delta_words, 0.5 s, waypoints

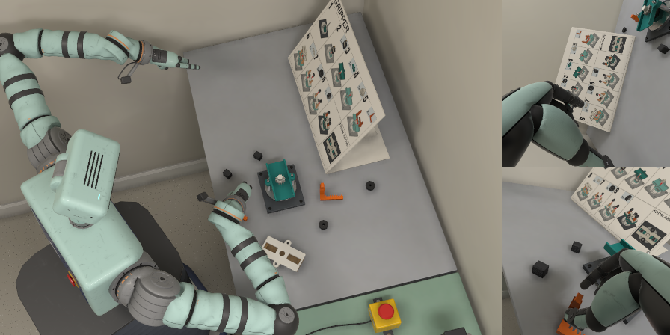R -172 1775 794, -30 91 30, 71 0 71, 18, tips 12 18 105, 13 61 105, 6 37 62. L -310 1615 1116, 32 89 33, -94 26 22, 61, tips 13 11 103, 13 -89 104, 5 -37 63. Base. Camera 1838, -6 89 44, 100 7 0

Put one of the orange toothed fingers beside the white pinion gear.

R down 17 near 1 close 1t500501500i500499500m500500500 L away 1 tipaway 0 open 1t500500500i500500500m500500500 B500500500
